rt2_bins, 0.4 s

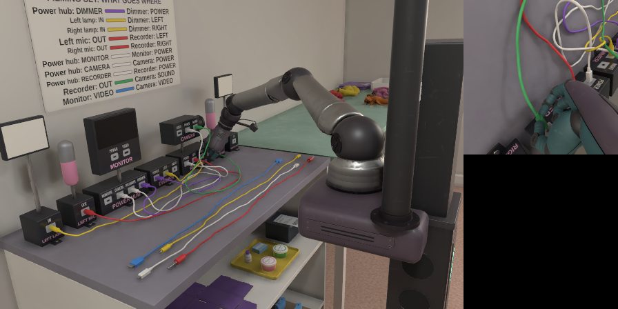R 722 -349 36, 57 -40 -72, -1 87 -49, 2, tips 18 34 106, 19 57 108, 6 45 63, -10 43 56, -22 42 51. Base. Camera -188 905 519, 53 -80 -30, -84 -54 -5

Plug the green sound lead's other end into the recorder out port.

0 131 129 130 128 128 128 255 128 128 128 128 128 128 128 128 128 128 128 128 128 128 128 128 128 128
